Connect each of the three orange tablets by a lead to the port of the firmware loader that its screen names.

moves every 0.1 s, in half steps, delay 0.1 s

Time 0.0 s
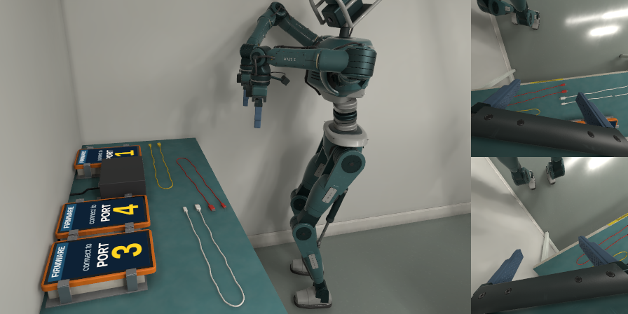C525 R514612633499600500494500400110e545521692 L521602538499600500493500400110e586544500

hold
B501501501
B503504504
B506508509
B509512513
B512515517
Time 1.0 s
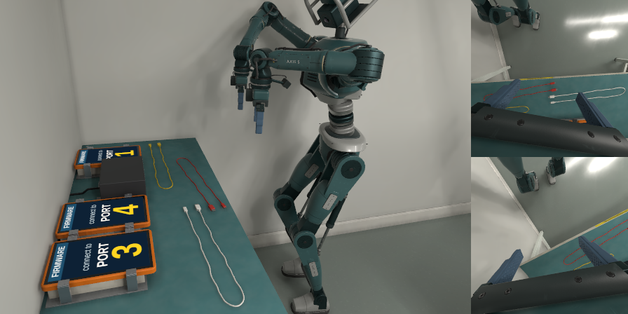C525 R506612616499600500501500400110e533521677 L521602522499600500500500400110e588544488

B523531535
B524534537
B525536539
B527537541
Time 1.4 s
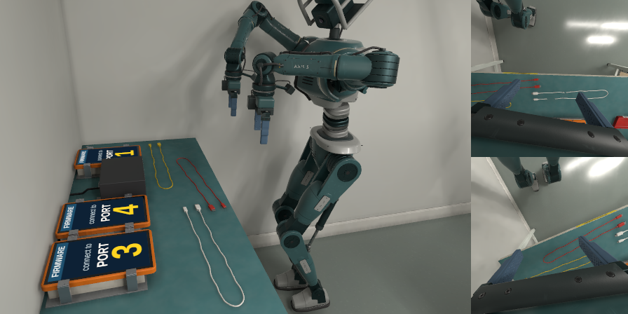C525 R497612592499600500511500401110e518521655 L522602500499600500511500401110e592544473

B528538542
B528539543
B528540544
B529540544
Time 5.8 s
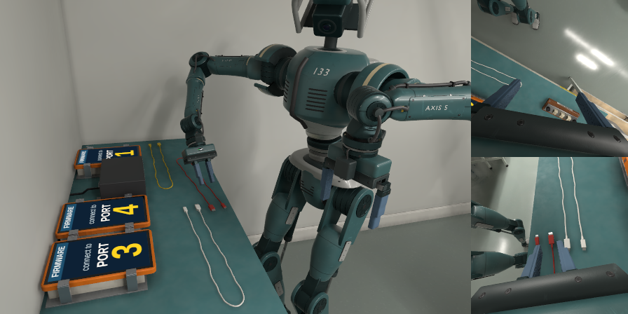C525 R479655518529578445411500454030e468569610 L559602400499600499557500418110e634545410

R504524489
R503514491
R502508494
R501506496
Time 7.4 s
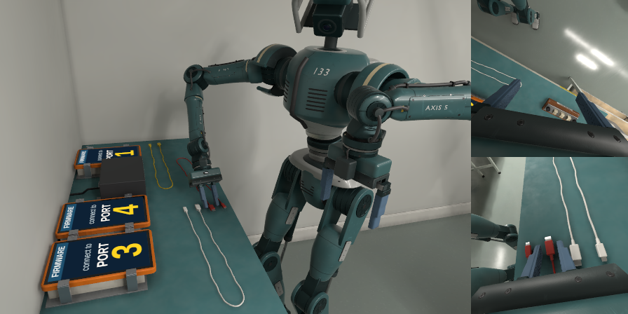C525 R484673510527576441409500458030e463579597 L559602400499600499557500418110e634545410

hold
R498506499
R498510499
R498512499
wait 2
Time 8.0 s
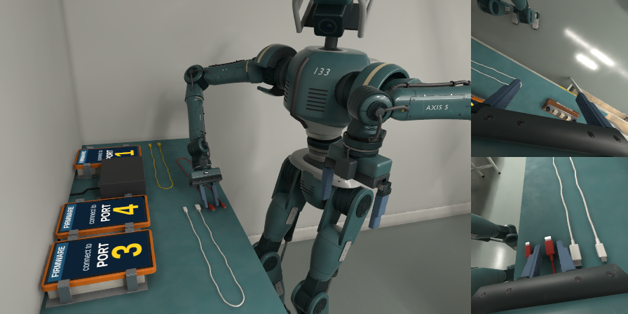C525 R484673510527576441409499458029e464580597 L559602400499600499557500418110e634545410

R498512499503500499471
hold
hold
hold
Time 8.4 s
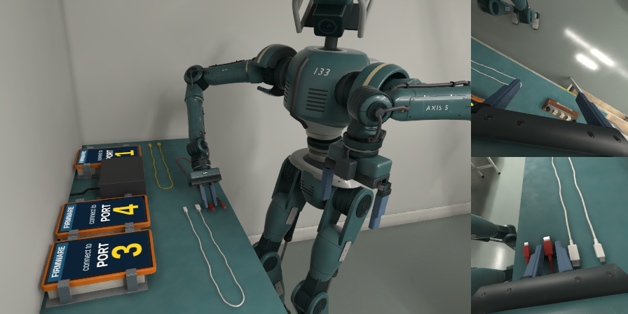C525 R483673509526576441409499458019e464580597 L559602400499600499557500418110e634545410

hold
hold
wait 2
R508488503
R507462505503502499500
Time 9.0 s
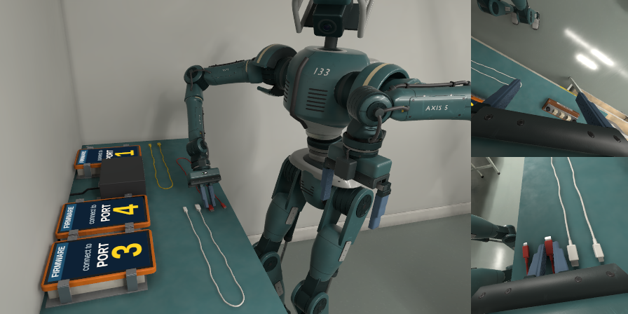C525 R483673509526576441409499458015e464580597 L559602400499600499557500418110e634545410

R491428507500510500500e509460540
R479416516500522500500e528472574
R463430531501538498500e541484585
R451450541501550498500
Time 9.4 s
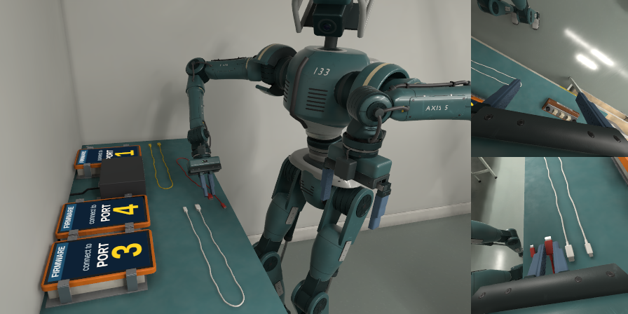C525 R481660511522577440406499466015e466573605 L559602400499600499557500418110e634545410

R445462544500556500500
R443464545500558500500
R444464548500558500500
R443464549500558500500
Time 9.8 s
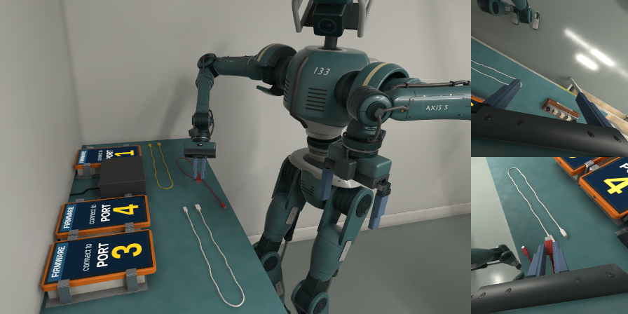C525 R470651521497577436400500505015e476571621 L559602400499600499557500418110e634545410

R443466549500558500500
R443466549500558500500
R445466550500556500500
R445464552501556498500
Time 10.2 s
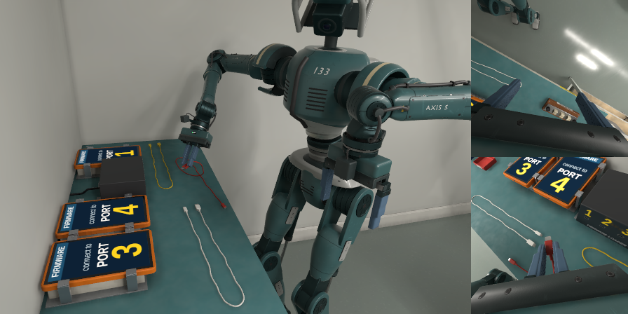C525 R458643532470577443411500546015e484568630 L559602400499600499557500418110e634545410

R444464554501558498500
R446464553500558500500
R448466553500556500500
R446468553502554501500
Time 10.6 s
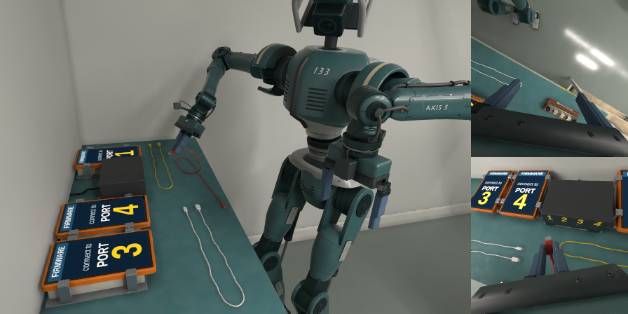C525 R446635543449577460439500579015e488565634 L559602400499600499557500418110e634545410

R441476538502546501500
R439486520500532500500
R449496505500518500500
R465500496
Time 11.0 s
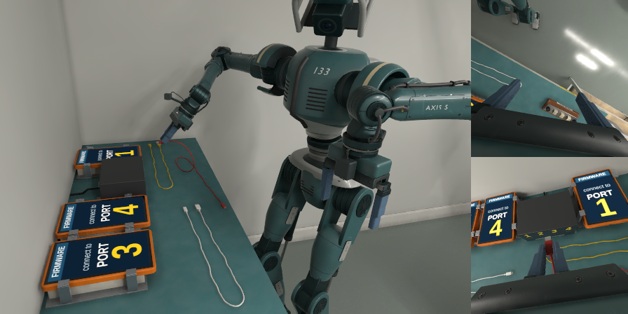C525 R434629552439577479468500595015e487565632 L559602400499600499557500418110e634545410

R479500494
R485500494
R491500497
R494500498
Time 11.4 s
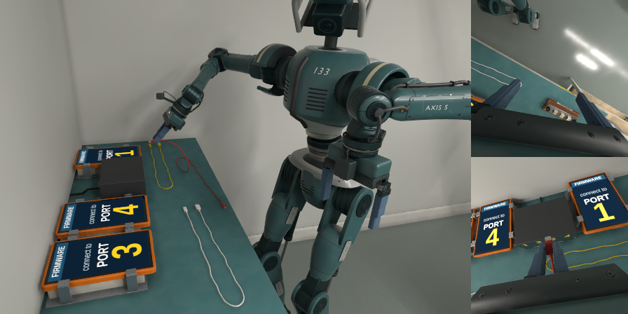C525 R428629551438577481471500596015e484566630 L559602400499600499557500418110e634545410

R496500499
hold
hold
hold
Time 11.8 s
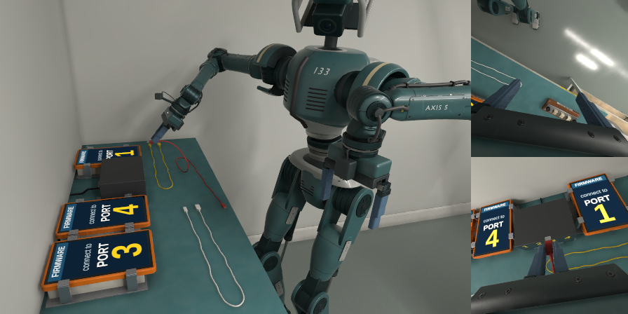C525 R427629551438576481471500596015e484566630 L559602400499600499557500418110e634545410

R500502500 L500504500
R500512500e498510499 L500512500e500510500
R500526500e498524499 L500526500e500526500
R500540500e498536499 L500540500e500538500
R500550500e499542497 L500550500e500542500
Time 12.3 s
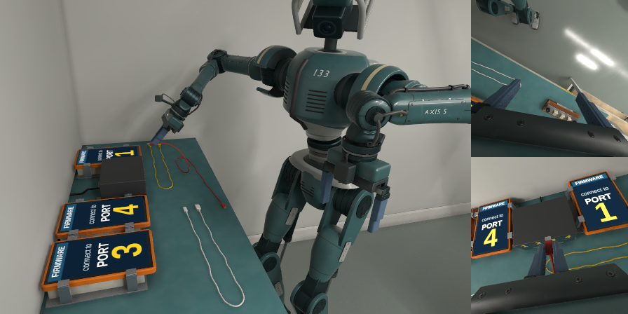C525 R427632551438577481471500596015e483569629 L559605400499600499557500418110e634547410

R500548500e498542499 L500548500e500542500
R500542500e500542500 L500542500e500542500
R500542500e500542500 L500542500e500542500
R500544500e500542500 L500542500e500542500
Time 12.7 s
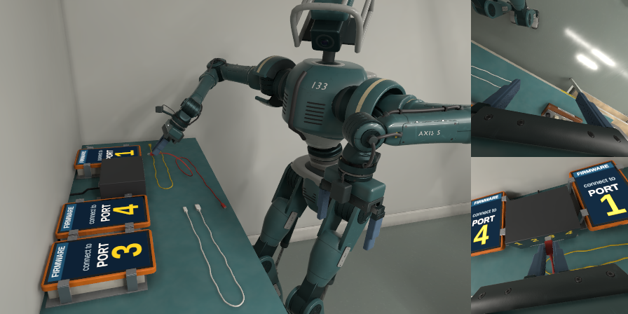C525 R427642550438576481471500596015e483578629 L559615400499600499557500418110e634556410

R500542500e500542500 L500542500e500542500
R500542500e500542500 L500542500e500542500
R499542502e502542501 L500542500e500542500
R500540500e502542501 L500540500e500542500
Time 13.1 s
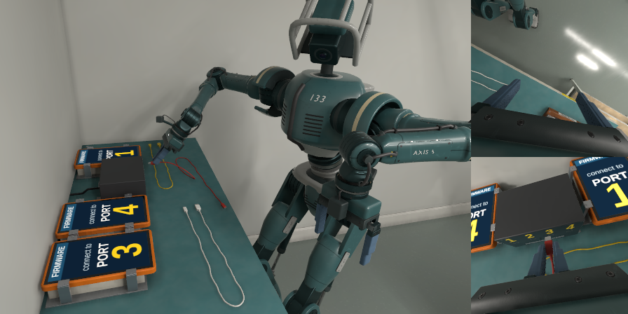C525 R427652550438576481471500596015e483587629 L559625400499600499557500418110e634566410

R500540500e500542500 L500540500e500542500
R500538500e500540500 L500540500e502542501
R500532500e503540503 L500532500e502540501
R500518500e503528503 L500518500e502528501
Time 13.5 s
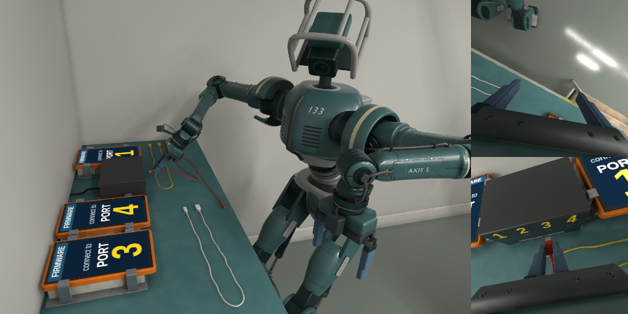C525 R427661550438576481471500596015e483596629 L559634400499600499557500418110e634575410

Le500512500
R500500500 L500500500
hold
hold
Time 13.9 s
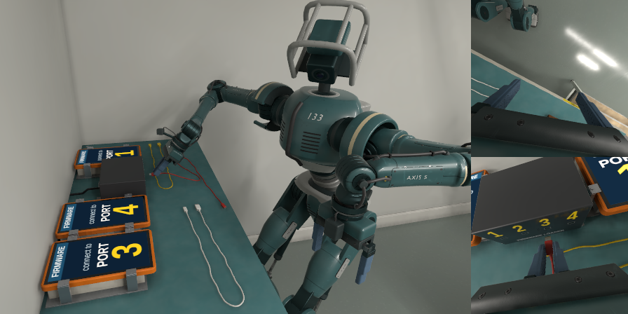C525 R427663551438576481471500596015e483600630 L559636400499600499557500418110e634579410

hold
R490500498
R477498498
R475498497
R481498495
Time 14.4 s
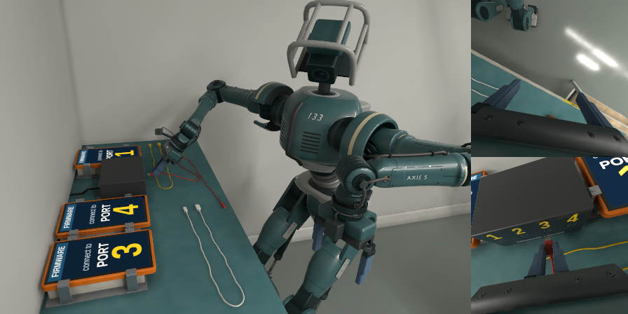C525 R425663550439577481471500596015e483600629 L559636400499600499557500418110e634579410

R482500496
R483500494
R481502495
R477502494
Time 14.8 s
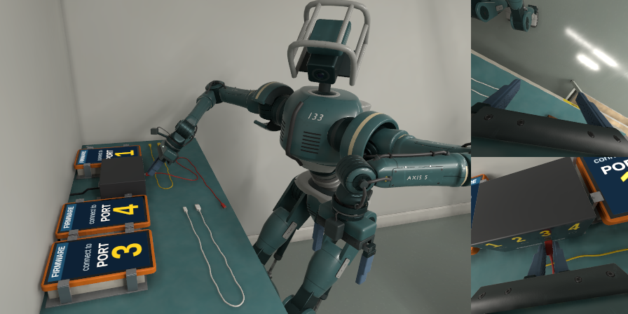C525 R421662550439577481471500596015e481600628 L559636400499600499557500418110e634579410

hold
hold
hold
R496502499
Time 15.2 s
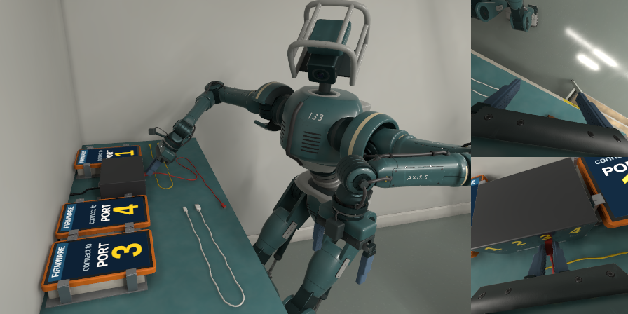C525 R420662549439577482471500596015e480600627 L559636400499600499557500418110e634579410

R504502501
hold
hold
hold
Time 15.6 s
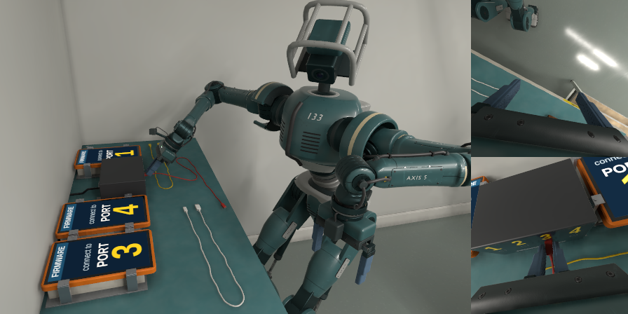C525 R420663549438576481471500596015e481600627 L559636400499600499557500418110e634579410

R504502501501500498514
hold
hold
R500500500
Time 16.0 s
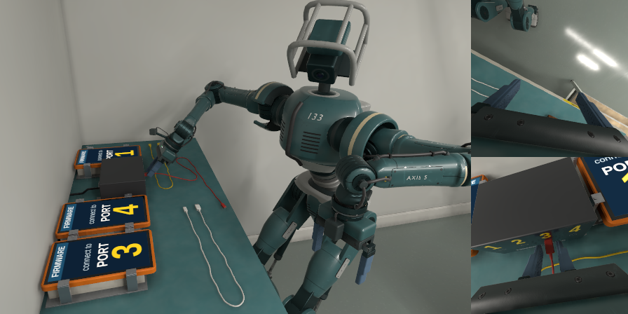C525 R421663549439577481471500596029e481600627 L559636400499600499557500418110e634579410

hold
hold
R518480504
R538460507500496500500
R560454499500480500500
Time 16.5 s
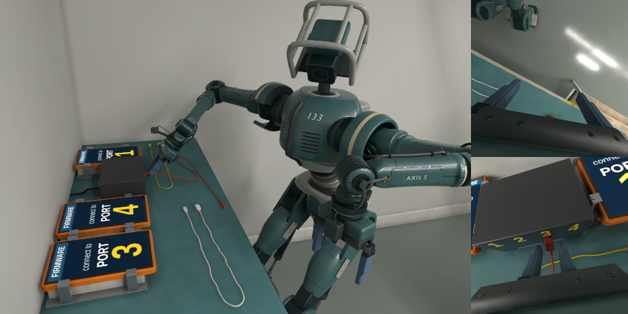C525 R423660550439577481471500596029e482600628 L559636400499600499557500418110e634579410

R573462486500462500500
R575482474500448500500
R572496467499442502500
R571504464500440500500
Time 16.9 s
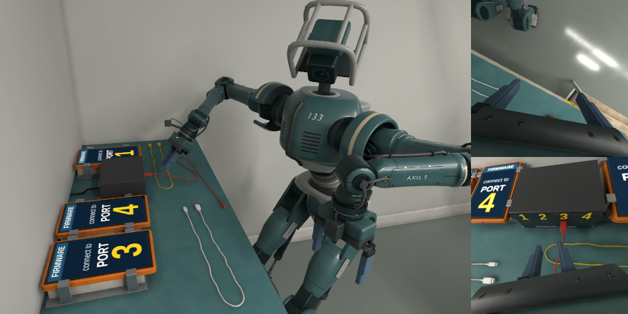C525 R438654546447577464444500583029e491597635 L559636400499600499557500418110e634579410

R571504464498440499500
R573504465498440499500
R572504467500440500497
R571504469500440500500
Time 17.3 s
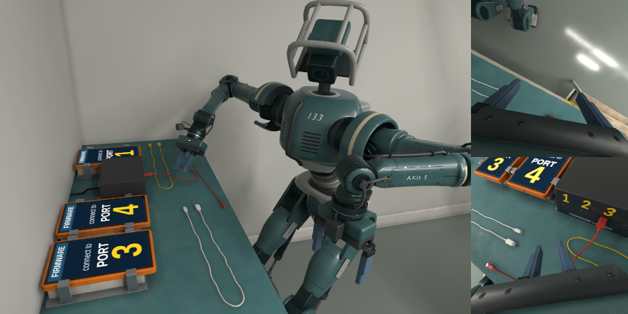C525 R454655539468577444413500550029e496596639 L559636400499600499557500418110e634579410

R573504469500438500500
R574504472500438500500
R574504472500440500500
R574502472500440500500
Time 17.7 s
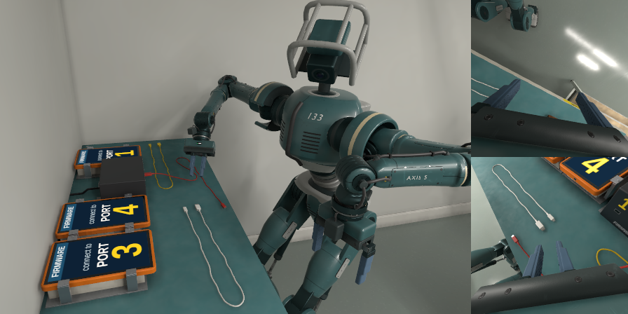C525 R470655532495577436400500507026e495596638 L559636400499600499557500418110e634579410

R572504473500440500500
R567510474498444499500
R560514475498452499500
R542520477500470500500
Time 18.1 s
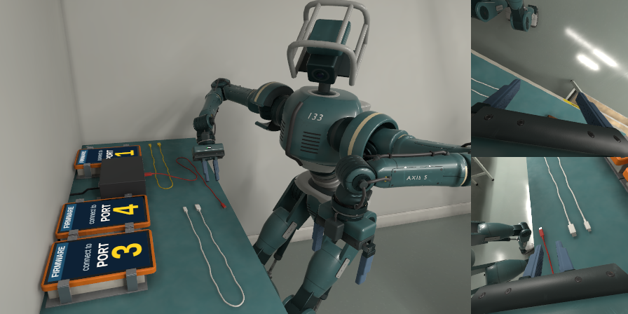C525 R485657526522576439406500465026e487598633 L559636400499600499557500418110e634579410

R525522479500486500500
R513518483500496500500e478506479
R506514489e486500486
R500508494
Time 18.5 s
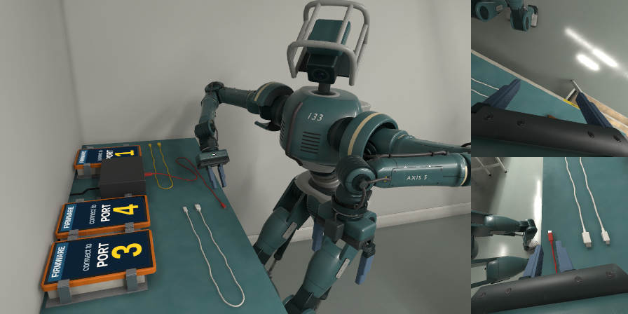C525 R490661522528577442410500456026e481601627 L559636400499600499557500418110e634579410

hold
R501502498
hold
hold
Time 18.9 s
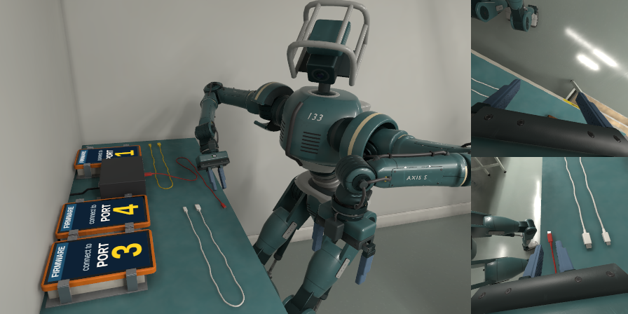C525 R490662521528577442410500456026e480601626 L559636400499600499557500418110e634579410

hold
R508516484500502500500
R517532466
R519542460500502500500
R514544467500504500500
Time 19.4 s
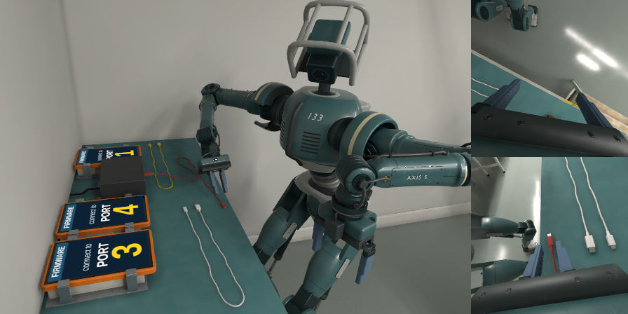C525 R492666518528577442410500457026e477603622 L559636400499600499557500418110e634579410

R509540482
R504528495
R500514500
R499510502502500501474
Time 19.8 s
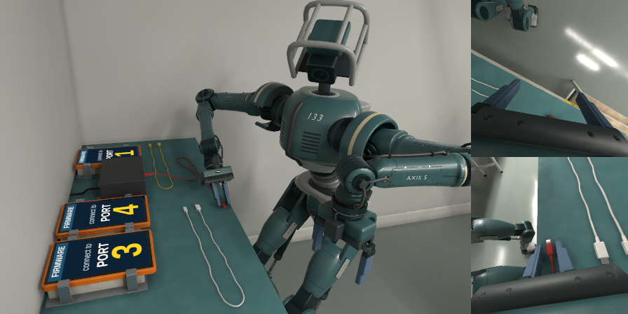C525 R494673513527576441409500458026e473607617 L559636400499600499557500418110e634579410

hold
hold
hold
hold
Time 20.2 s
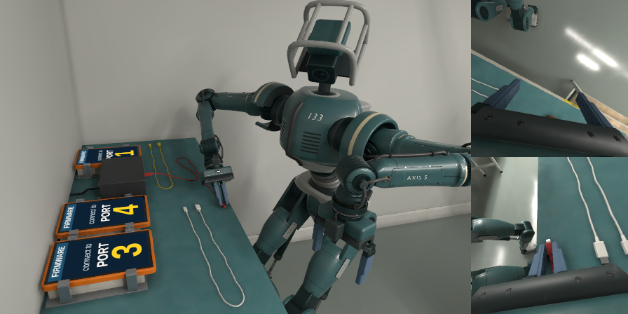C525 R494673513526576441409499458012e473607617 L559636400499600499557500418110e634579410

hold
R502510501
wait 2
R502486501
R501460496501502498500
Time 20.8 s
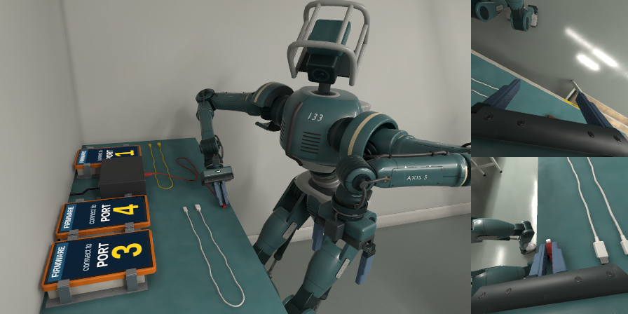C525 R494673514526577442409499458011e473607617 L559636400499600499557500418110e634579410

R493438478500514500500
R485436458500528500500
R479458437502542501500
R473484424502552501500
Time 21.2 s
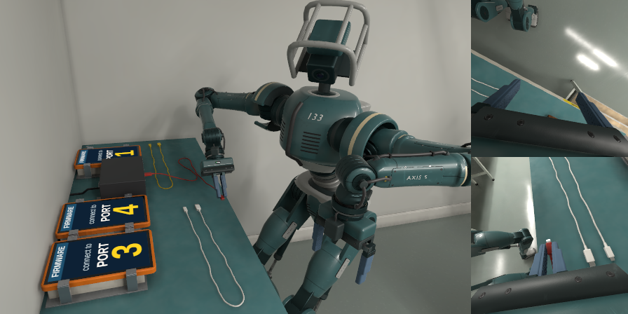C525 R492661507518577439404500472011e471605615 L559636400499600499557500418110e634579410

R468496418500556500500
R468498420498558499500e465532404
R470496421498560499500e470534395
R470496421499560502500e477534383
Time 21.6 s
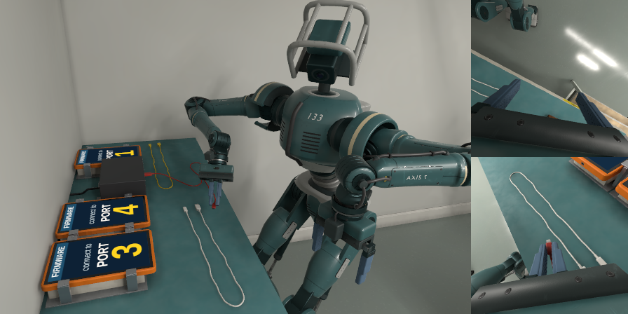C525 R486660490492577437401500513011e463611597 L559636400499600499557500418110e634579410

R469498422499558502500
R468498424500558500500
R470498425500558500500
R472496426502558501500
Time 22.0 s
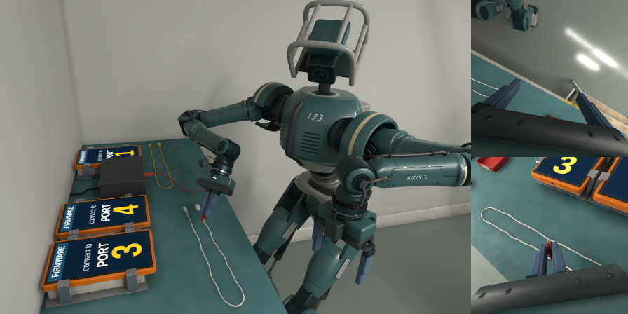C525 R479659473466577445415500553011e460618571 L559636400500600499557500418110e634579410

R472498426502558501500
R472496426500558500500
R472500426500556500500e540482387
R469504429500554500500e540454391
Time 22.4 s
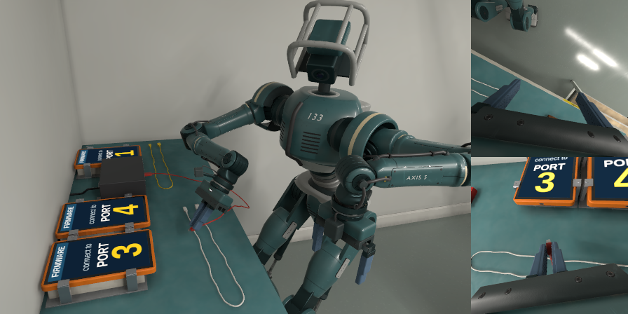C525 R474658456447577465446500584011e466621545 L559636400499600499557500418110e634579410

R459516442499542502500e533458421
R450528456500526500500
R452526474500512500500
R464516487
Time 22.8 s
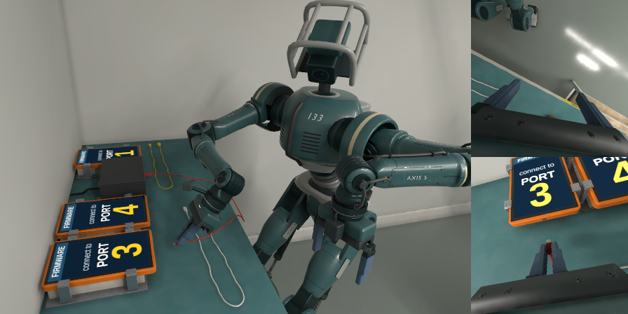C525 R465662445439577481471500596011e474614527 L559636400499600499557500418110e634579410

R477506494
R484502498
R490500498
R494500498
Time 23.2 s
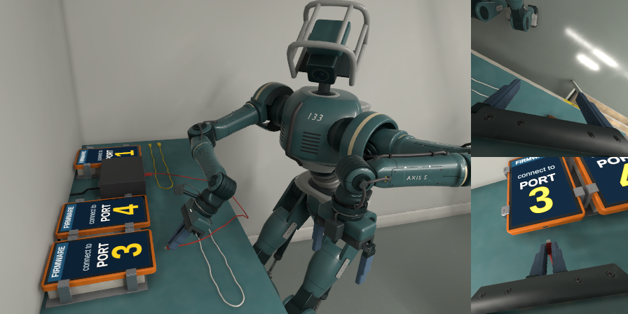C525 R460663443438576481471500596011e475615526 L559636400499600499557500418110e634579410

R496500499
hold
hold
hold
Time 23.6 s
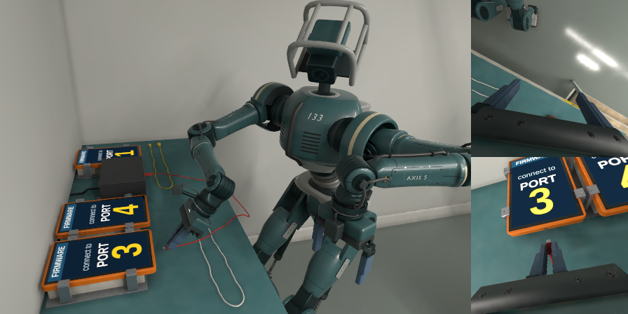C525 R459663443438576481471500596011e475615526 L559636400499600499557500418110e634579410

hold
hold
hold
R498500499
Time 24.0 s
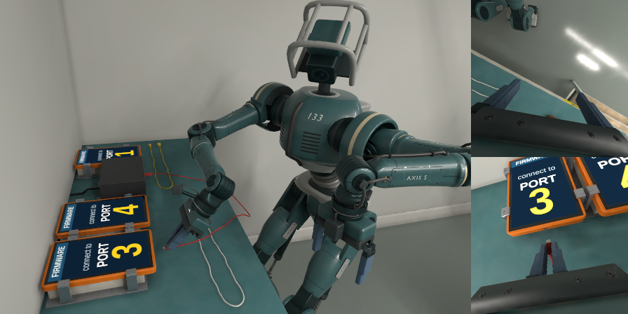C525 R459663443438576481471500596011e475615526 L559636400499600499557500418110e634579410

hold
R500500500
hold
hold
R489498496
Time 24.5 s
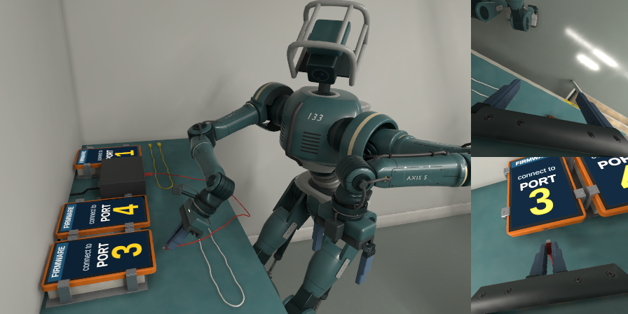C525 R459663443438576481471500596011e475615526 L559636400499600499557500418110e634579410

R477496492500502500500
R476496491
R479498494
R481498495
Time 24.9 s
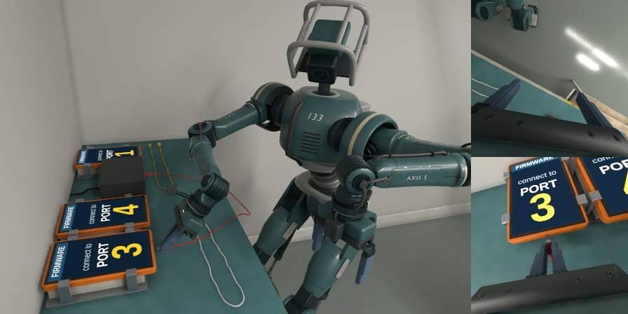C525 R455663442438576482471500596011e475614526 L559636400499600499557500418110e634579410

R481500495
R483500494
R481500495
R481500495
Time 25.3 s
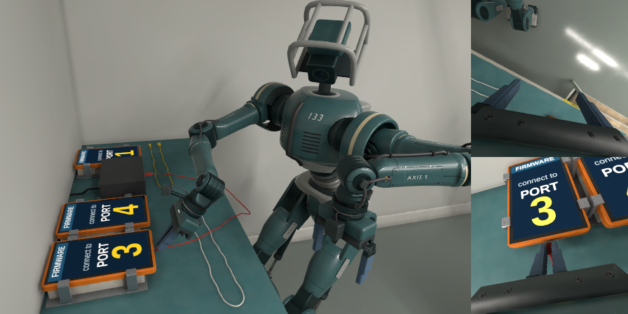C525 R453662441439577482471500596011e475613525 L559636400499600499557500418110e634579410

hold
hold
hold
hold
R496500500
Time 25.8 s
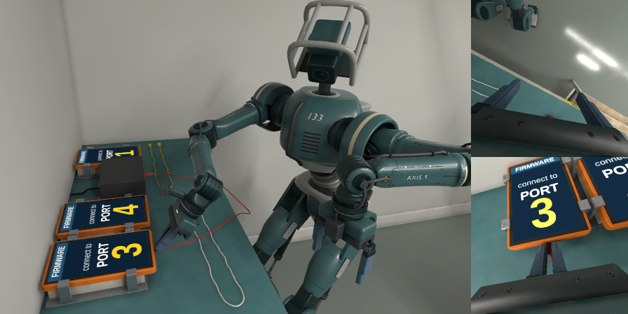C525 R452662441439577482471500596011e476613525 L559636400499600499557500418110e634579410

R501500503
R503500503
hold
hold
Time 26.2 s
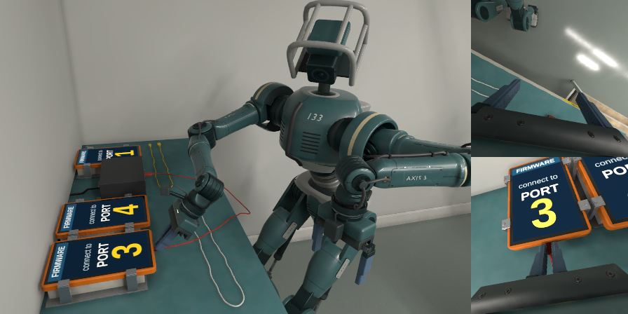C525 R452663441438576481471500596011e475614525 L559636400499600499557500418110e634579410

R504500501501500498518
hold
hold
hold
hold
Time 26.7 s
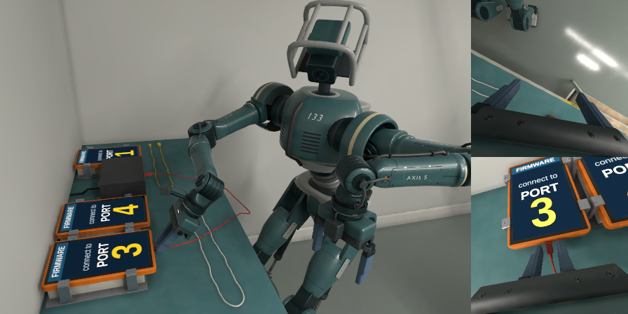C525 R453662441439577481471500596029e475614525 L559636400499600499557500418110e634579410

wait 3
R511486504
R523470508
R533454510
R540446513
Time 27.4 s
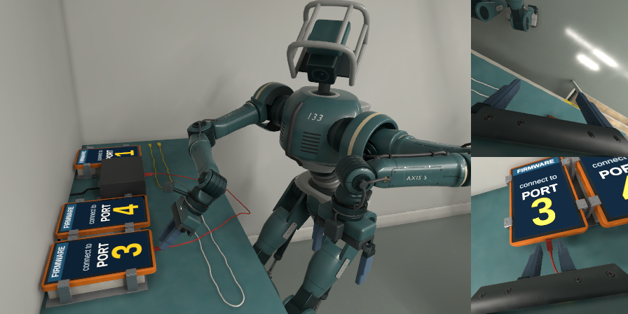C525 R455659442439577481471500596029e474612526 L559636400499600499557500418110e634579410

R540446513
R534450511
R525462507
R516476504
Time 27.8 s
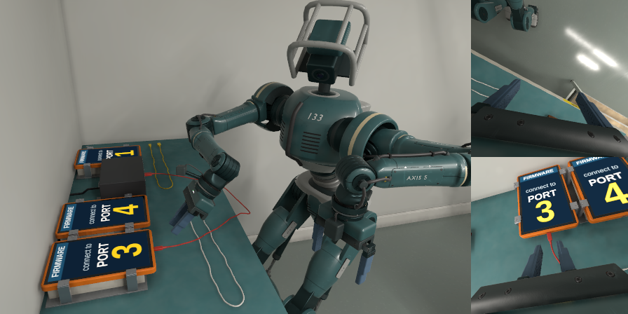C525 R463648444439577481471500596029e473608526 L559636400499600499557500418110e634579410

R506490502
hold
R500500500
hold
B499499500
B490497501
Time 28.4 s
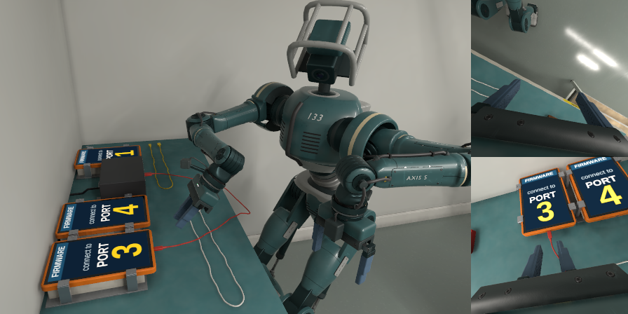C525 R465645445439577481471500596029e473606526 L559636400499600499557500418110e634579410

B476495503
R503496503499500502500 B465492505
B463491505
B472493504
